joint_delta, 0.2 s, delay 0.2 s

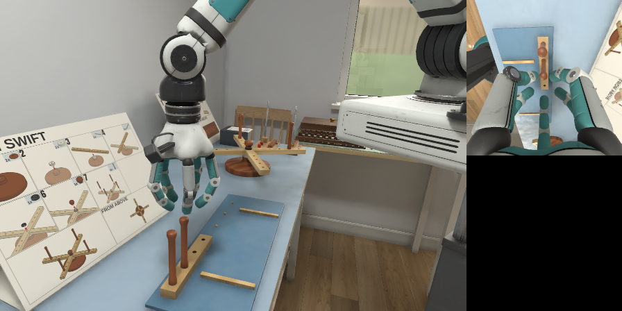R joints -67 39 103 0 39 85, 269 495 169, 0 0 -100, 95 -31 0, 40, tips 0 -28 147, 26 -8 146, 16 23 146, -16 22 146, -26 -9 147. Torso joints 774. Camera -209 736 428, 77 -56 -31, -58 -81 4

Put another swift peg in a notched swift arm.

R496508493503497501501t500500500i500500500m500500500r500500500l500500500
